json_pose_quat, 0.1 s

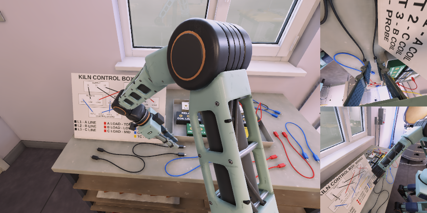R 427 122 48, 8 -61 -78, 99 14 -1, 21. Base. Camera 5 142 588, 77 6 -63, 8 -100 0
{"arm": {"position": [0.427, 0.122, 0.048], "rotation": [0.245, 0.619, 0.713, -0.218], "gripper": 0.021}, "base": [0.000, 0.000, 0.000]}

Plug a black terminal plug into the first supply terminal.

{"arm": {"position": [0.434, 0.110, 0.040], "rotation": [0.260, 0.621, 0.702, -0.233]}}
